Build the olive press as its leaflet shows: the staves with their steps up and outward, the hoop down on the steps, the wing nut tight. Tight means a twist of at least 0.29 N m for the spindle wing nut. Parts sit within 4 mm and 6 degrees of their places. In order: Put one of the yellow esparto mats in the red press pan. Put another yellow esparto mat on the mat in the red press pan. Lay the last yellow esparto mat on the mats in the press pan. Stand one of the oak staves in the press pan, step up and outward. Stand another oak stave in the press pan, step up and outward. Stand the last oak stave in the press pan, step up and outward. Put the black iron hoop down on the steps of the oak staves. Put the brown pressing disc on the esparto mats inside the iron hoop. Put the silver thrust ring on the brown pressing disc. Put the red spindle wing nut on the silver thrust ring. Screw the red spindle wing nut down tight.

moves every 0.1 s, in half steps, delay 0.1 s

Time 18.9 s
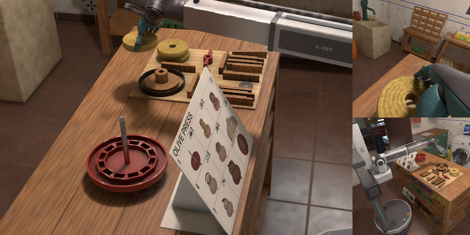C535 R459725687459591507518500598093t514481617i521612614m504614618r487614614l472603597e499683644

R461464423499510498500
R471474445
R480484465
R491492484
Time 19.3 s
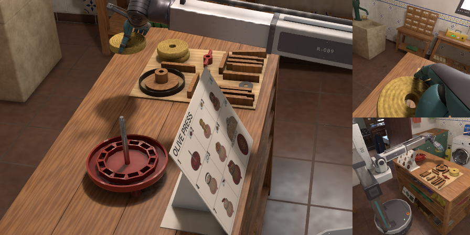C535 R452719673461591510524500597093t514481617i521612614m504614618r487613615l472603597e491678633

R498496497
Rt500520505i498489504m502490502r500498501
hold
hold
Rr500497501
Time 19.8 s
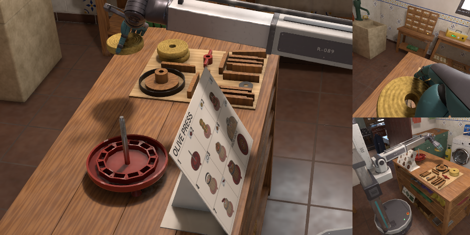C535 R451718671461591509524500597093t515481617i521612614m504614618r487612615l472603597e491677632

hold
R502500503
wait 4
B499503499
B499508497
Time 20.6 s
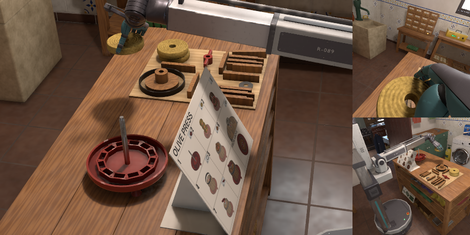C535 R451718671461591509524500597093t515481618i521612614m504614618r487612615l472603597e492677632

Rt498519505i499490504r501498501 B498512495
B497516493
R500498500 B497520491
Ri498491503r500496502 B497524490
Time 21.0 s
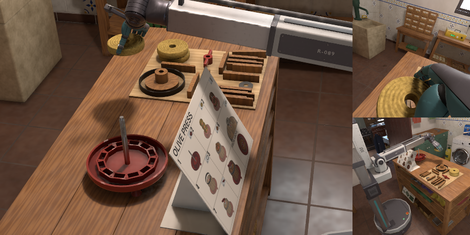C535 R452718669461591510525500597093t514480618i521612614m504613618r488612615l472603597e492677629

B496528488
B495532487
Rr500495502 B494536485
B494540483
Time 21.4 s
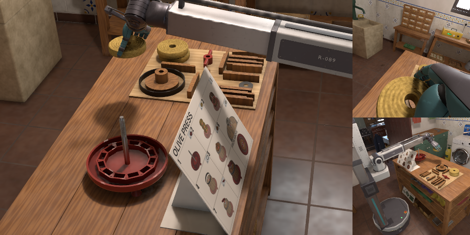C535 R453718664461591511529500596093t514480618i521612614m504613618r487612616l472603597e492677622

B493543482
B493546481
B493549480
B492552478
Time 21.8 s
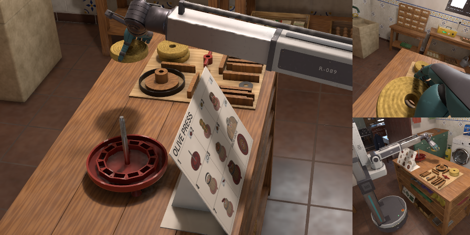C535 R456718657462591513534500594093t514480618i521612614m504613618r487611616l472603597e491677612

B492554477
Ri499492503r501494502 B492556476
B491559475
B491561474
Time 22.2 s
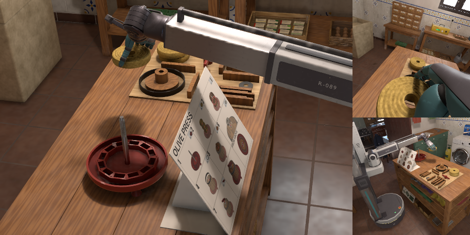C535 R458718647463591516540500592093t515480618i521612614m504613618r487611616l472603597e490677600

B491563474
B491565473
B490566473
Rt498518504i498493502r500496502 B490566472
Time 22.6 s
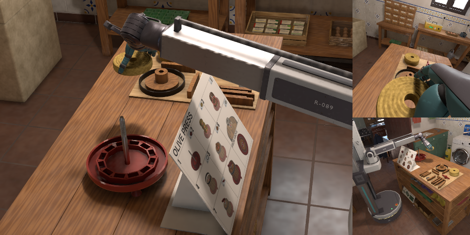C535 R459718636464591519547500588093t515480618i521612614m504613618r487610616l472603597e488677586

B490567472
B491567472
Rm502490503r501493503 B491568471
B490568471
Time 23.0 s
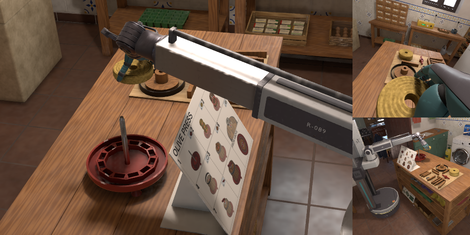C535 R460718624466591522555500584093t515481618i521612614m504613618r487611616l472603597e484677572

B490568472
Rt496518504r501492503 B491567472
B491566472
B490564473
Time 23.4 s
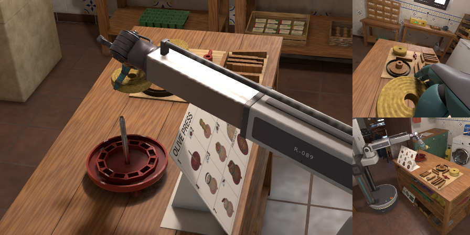C535 R459718612468591525561500579093t516481618i521612614m504613619r487611616l472603597e479677558

B491563474
B491562474
B491560475
B491558476
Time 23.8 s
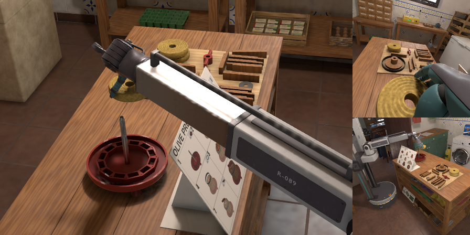C535 R458718601470591527567500574093t516481618i521612614m504613619r487611616l472603597e474677545

Rt495517504i499493503 B492555477
B493553478
B493550479
B493547480
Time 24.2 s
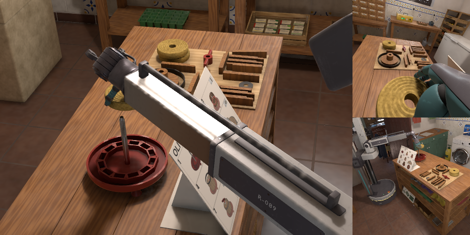C535 R456718591472591529572500569093t515480618i521612614m504613619r487611616l472603597e468677535

B493544481
B494541483
B494537484
B495533486
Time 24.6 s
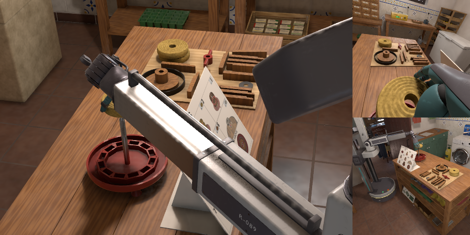C535 R454718583473591531576500565093t515480618i521612614m504613619r487611616l472603597e464677527

B495530488
B496526489
B497522490
B497518492
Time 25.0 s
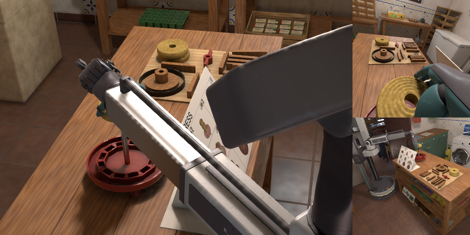C535 R453718579475591532578500562093t515480618i521612614m504613619r487611616l472603597e460677523

B497514495
B498509496
B499505498
hold
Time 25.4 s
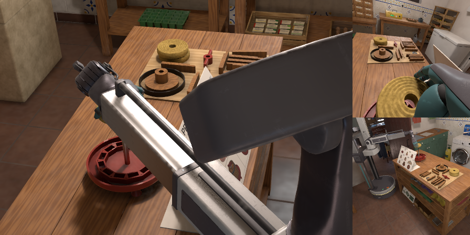C535 R452718576475591532579500561093t515480618i521612614m504613619r487611616l472603597e459677521

Rm501489503r502491503
hold
hold
R502510512499500497500
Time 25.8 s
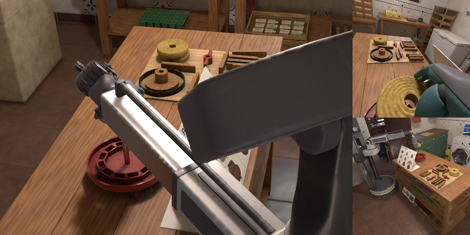C535 R452718576475591532579500561093t515480617i521612614m504613619r487610616l472603597e459677521

R505520521500500496500
R506526522
R505530515499500497500
R503532508
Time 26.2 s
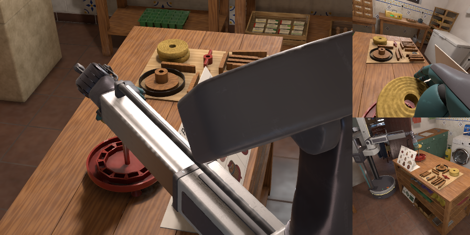C535 R453722580477592532579499561093t514480618i521612614m504613619r487610616l472603597e459682524

R500534504
R500540500
R500548500
R502560501
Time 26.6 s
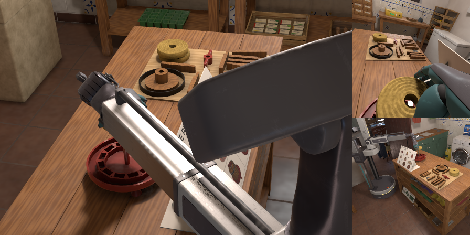C535 R453731580478592531579498561093t514480617i521612614m504613619r487610616l472603597e458689525

R502574501
R500582500
R500584500
R500576500
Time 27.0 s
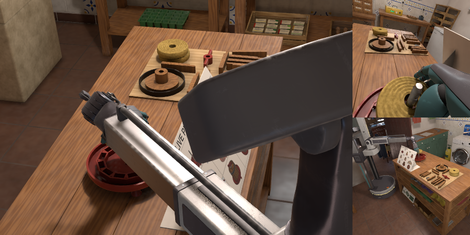C535 R453747581478592531579498561093t514480617i521612614m504613619r487610616l472603597e458704525

R502566501
R502550501
R502536501
R500522500
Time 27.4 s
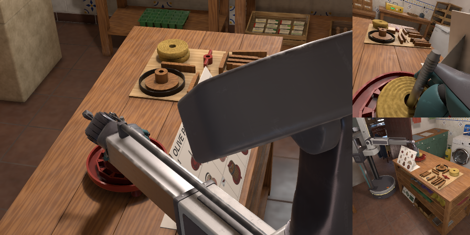C535 R453760581478592531579498561093t514480617i521612614m504613619r487610616l472603597e458714525

R500516500r501493503
R500510500
hold
Rt497517504r501490504
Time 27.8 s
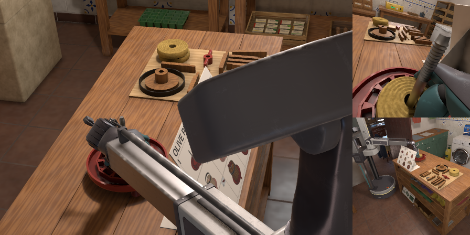C535 R452763581478592531579498561093t514480618i521612614m504613619r487611616l472603597e458716525

hold
R502500501t499513504i499495502m501492502r501492503
Rt499504502i500498501m500498501r501498501
Rt499500500i500501500m500501500r500501499
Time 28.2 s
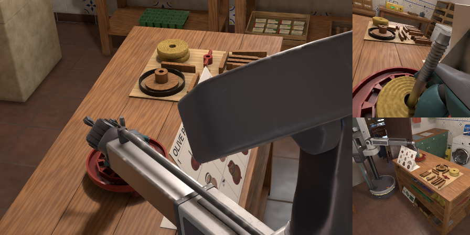C535 R453763581478592531579498561093t516480618i521612614m504613619r487611617l472603597e458716525

Rt498500499i500501499m500501499l500501499
Rt499500499i500501499m500501499r500501499l500502499
Rt497499499i500501499m500501499r500501499
Rt500497498i500503497m500503497r500504497l500504497
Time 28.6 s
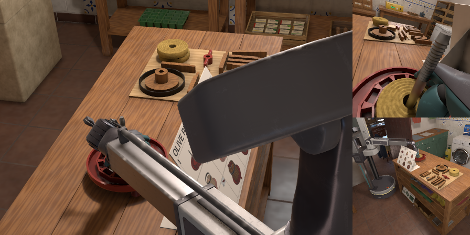C535 R453763581478592531579498561093t514479617i521613613m504615618r487613615l471605596e458716525

Rt501494498i500506496m500506495r501507495l500509493
Rt502495497i500506495m500507494r501507495l499511490
Rr501506496
Rm501502498
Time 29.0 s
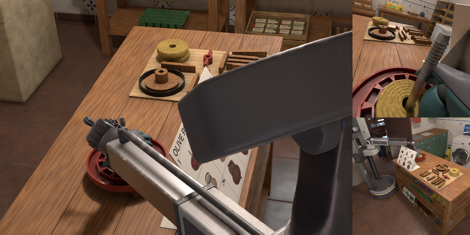C535 R453763581478592531579498561093t514474614i521619609m503621613r487620610l471614588e458716525

hold
hold
hold
R500484500
R500466500
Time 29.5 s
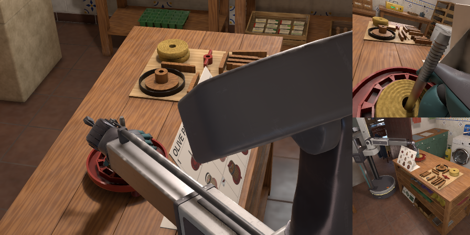C535 R452762581478592531579498561093t515477616i521620608m504622612r488622609l470617586e458715525

R502446501
R501432503
R501414503
R499402502
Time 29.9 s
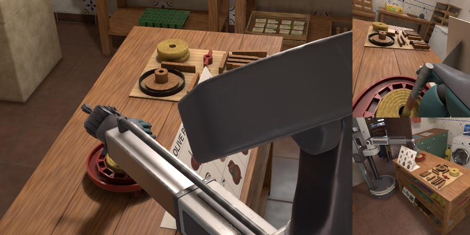C535 R453748581478592531579498561093t515477616i521620608m504622612r488622609l470617586e458703525

R500406500
R500420500
R501440503
R501460503
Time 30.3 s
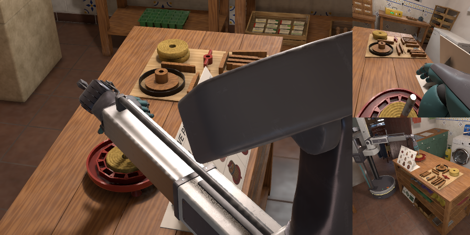C535 R453730580478592531579498561093t515477616i521620608m504622612r488622609l470617586e458688525

R501480503
hold
hold
R500502500
hold
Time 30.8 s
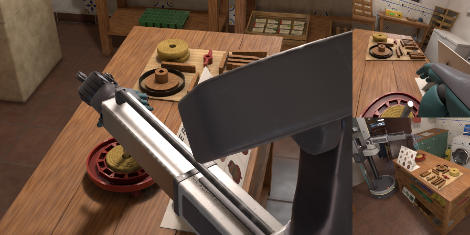C535 R453728581478592531579498561093t515477616i521620608m504622612r488622609l470617586e458686525

hold
B500499500
B501496502
B502491504
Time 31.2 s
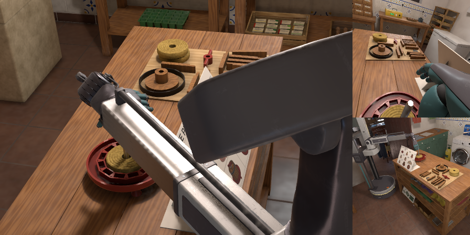C535 R452728581478592531579498561093t515477616i521620608m504622612r488622609l470617586e458686525

B503485506
B503480509
B504476511
B505471513
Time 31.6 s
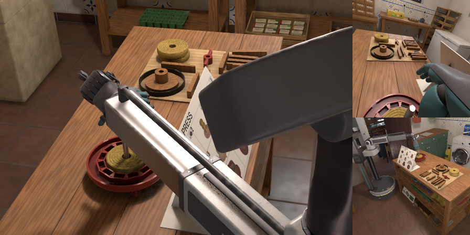C535 R453728584477592531577498563093t515477616i521620608m504622612r488622609l470617586e461686528

B507466515
B508461517
B508457519
B509453521
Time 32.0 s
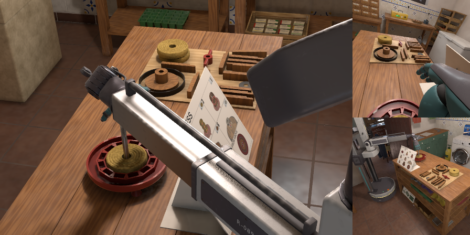C535 R454728590475592529574498567093t515477616i521620608m504622612r488622609l470617586e464686535

B510449523
B511445524
B511442526
B512439528
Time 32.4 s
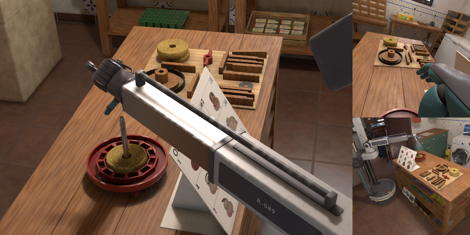C535 R455728599473592528569498572093t515477616i521620608m504622612r488622609l470617586e469686545

B513436529
B514433529
B514431530
B514429532
